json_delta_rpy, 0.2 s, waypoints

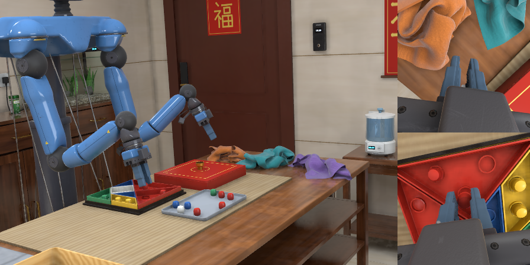R 498 -118 900, 30 0 -95, -1 -100 0, 22. L 414 454 952, 35 26 -90, 55 -83 -2, 13. Base. Camera 1698 -1468 1386, -57 80 -18, 82 57 -6

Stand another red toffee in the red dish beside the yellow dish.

{"right": {"position": {"x": -0.7, "y": -0.5, "z": -5.3}, "grip": 0.00}, "left": {"position": {"x": -0.1, "y": 0.1, "z": 0.2}}, "base": {"forward": 0.1, "left": 0.0, "turn_left": 0.0}}
